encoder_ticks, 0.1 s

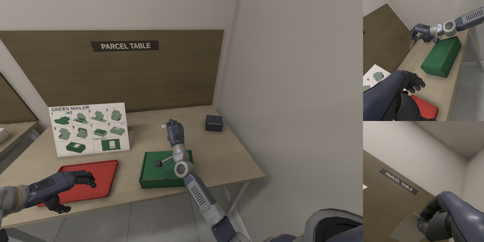R joints -11 17 -10 83 52 20 -53, 649 -61 1041, 96 9 -26, 26 1 97, 0, tips 15 43 122, 21 54 125, 4 56 124, -13 52 121, -27 53 109. L joints 87 44 -58 119 82 -93 -30, 382 270 1010, 12 -12 -99, -69 70 -17, 70, tips 15 -5 124, 21 -89 126, 4 -89 125, -12 -90 121, -27 -88 109. Torso joints 588. Base. Head -12 36. Camera 120 -18 1464, 79 -17 -59, -21 -98 0
1927,2239,1933,2996,2640,2270,1449,0,15,43,122,21,54,125,4,56,124,-13,52,121,-27,53,109,3042,2549,1387,3400,2983,989,1704,70,15,-5,124,21,-89,126,4,-89,125,-12,-90,121,-27,-88,109,588,0,0,2048,1912,2461

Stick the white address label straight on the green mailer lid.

1926,2237,1934,3000,2641,2270,1446,0,16,47,121,20,51,123,4,54,124,-12,53,121,-27,52,109,3045,2548,1388,3402,2984,987,1704,70,15,-4,124,21,-89,126,4,-89,126,-12,-90,121,-28,-91,108,588,-9,10,2017,1912,2461
